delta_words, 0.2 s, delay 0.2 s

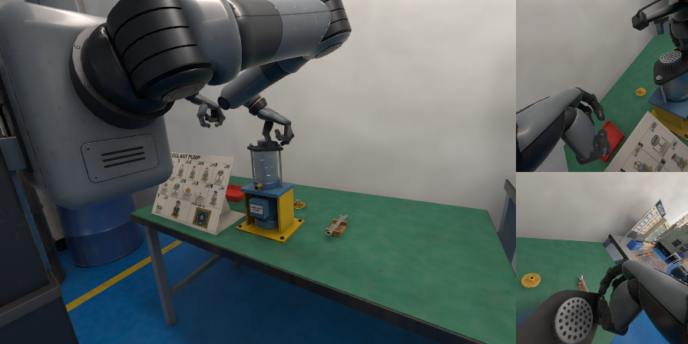R 62 143 805, 1 100 0, 100 -1 -4, 0, tips 17 34 107, 25 57 109, 6 44 71, -13 41 63. L -189 76 976, 0 100 1, -80 0 -60, 6, tips 17 -30 108, 25 -62 109, 6 -44 75, -13 -40 67. Base. Camera 456, -2 27 96, 100 8 0

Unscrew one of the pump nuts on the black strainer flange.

R right 3 down 2 away 2 ccw 53 tipleft 1 close 1t501505498i500493496m500500496r500500497 L right 1 up 1 near 1 tipaway 0 close 1t500500500i500499500m500501500 B500500500
